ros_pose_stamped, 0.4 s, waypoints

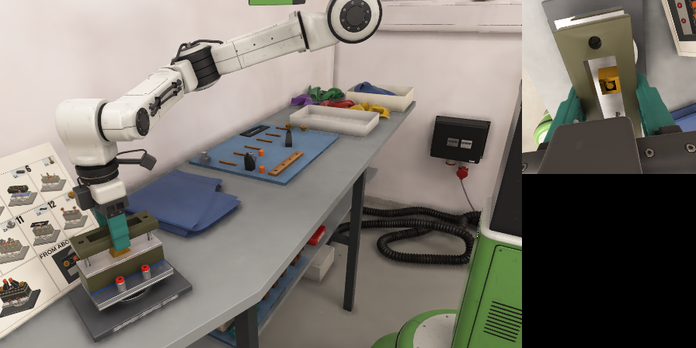R 595 521 991, -2 -1 -100, 95 -32 -1, 56. Base. Camera 36 898 1397, 47 -77 -42, -86 -51 -3
pose: {position: {x: 0.5949, y: 0.5205, z: 0.9914}, orientation: {x: -0.813, y: -0.583, z: 0.009, w: 0.001}}
gripper: {position: 0.0558}
base: {forward: 0.0000, left: 0.0000, turn_left: 0.000}

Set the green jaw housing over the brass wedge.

pose: {position: {x: 0.5959, y: 0.5197, z: 0.9764}, orientation: {x: -0.813, y: -0.582, z: 0.002, w: 0.005}}
gripper: {position: 0.0459}
base: {forward: 0.0004, left: -0.0004, turn_left: 0.000}
